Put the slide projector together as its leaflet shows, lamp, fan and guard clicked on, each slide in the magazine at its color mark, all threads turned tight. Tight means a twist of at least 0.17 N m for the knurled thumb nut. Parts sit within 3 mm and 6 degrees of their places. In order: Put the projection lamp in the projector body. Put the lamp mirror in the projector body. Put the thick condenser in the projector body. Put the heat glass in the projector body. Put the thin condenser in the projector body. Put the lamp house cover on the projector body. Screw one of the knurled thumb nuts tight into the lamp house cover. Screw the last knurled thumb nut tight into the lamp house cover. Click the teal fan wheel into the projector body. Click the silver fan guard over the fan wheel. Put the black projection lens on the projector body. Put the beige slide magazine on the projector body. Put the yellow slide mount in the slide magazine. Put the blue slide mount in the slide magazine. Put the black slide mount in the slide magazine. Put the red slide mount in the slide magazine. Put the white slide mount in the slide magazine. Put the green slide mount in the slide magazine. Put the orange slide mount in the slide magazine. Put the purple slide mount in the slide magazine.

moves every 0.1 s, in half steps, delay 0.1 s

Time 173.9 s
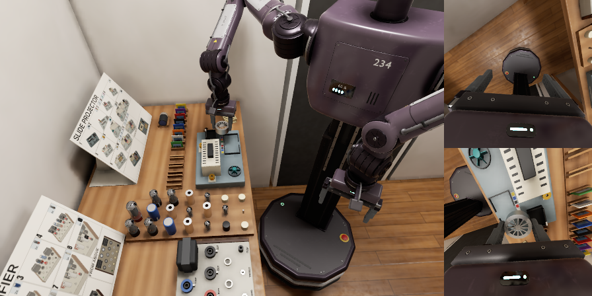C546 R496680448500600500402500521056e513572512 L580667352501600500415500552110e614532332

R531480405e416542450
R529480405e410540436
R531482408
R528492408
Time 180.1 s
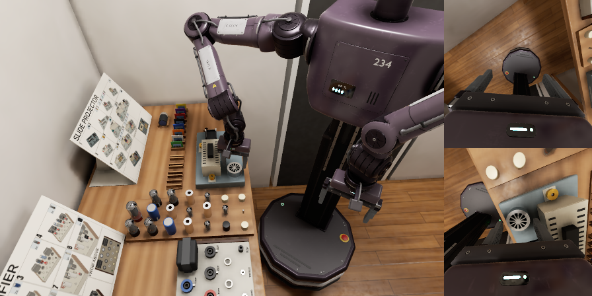C546 R505688417500600500402500521066e482589480 L580666352501600500415500552110e614532332

R496420508502504499500
R477442526502512499500
R457466545500520500512
R442488562500526500500
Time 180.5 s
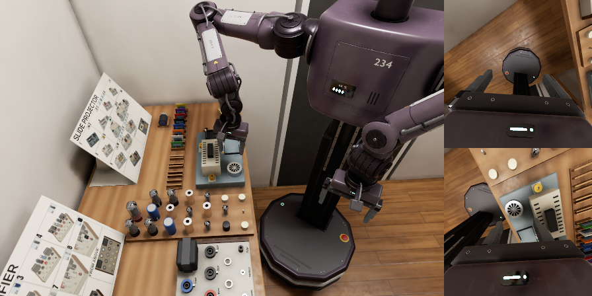C546 R498675424500600499405500532066e488583491 L580666352501600500415500552110e614532332

R434504574501530502500
R431512577501532502500e554480557
R431514574500532500500
R430514572500532500500
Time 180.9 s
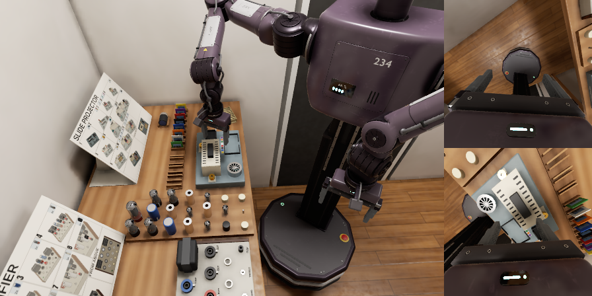C546 R482678440500600500416500554078e500578504 L580666352500600500415500552110e613532332

R429516575501532502500
R429514575500532500500
R431514574500532500500e513498510
R432514575501534502500e507504505
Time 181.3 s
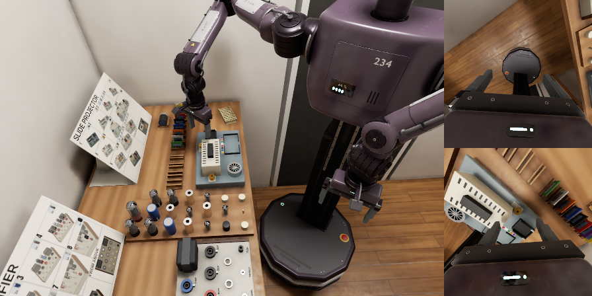C546 R466681457501600500432500573078e505575507 L580666352500600500415500552110e613532332

R431514574500532503500e500504500
R431514574501532502500e496504498
R431514574500532500500e488506492
R431514574500532500500e477510485
